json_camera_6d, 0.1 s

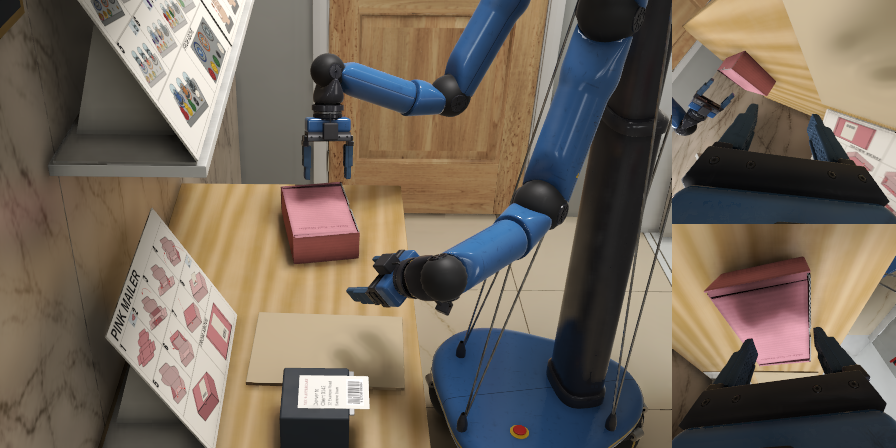R -19 -112 1927, -1 98 20, 98 -3 18, 80. L 59 99 1587, -51 6 86, -60 69 -41, 70. Base. Camera 1061, 1 -85 -53
{"right": {"position": [-0.019, -0.112, 1.927], "rotation": [-0.180, -0.198, 0.964, 0.984, -0.029, 0.178], "gripper": 0.080}, "left": {"position": [0.059, 0.099, 1.587], "rotation": [0.611, 0.726, 0.317, -0.604, 0.686, -0.406], "gripper": 0.070}, "base": [0.000, 0.000, 0.000]}

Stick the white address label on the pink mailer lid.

{"right": {"position": [-0.048, -0.123, 1.931], "rotation": [-0.186, -0.278, 0.942, 0.981, 0.002, 0.194], "gripper": 0.080}, "left": {"position": [0.073, 0.137, 1.529], "rotation": [0.621, 0.543, 0.565, -0.423, 0.839, -0.342], "gripper": 0.070}, "base": [0.000, 0.000, 0.000]}
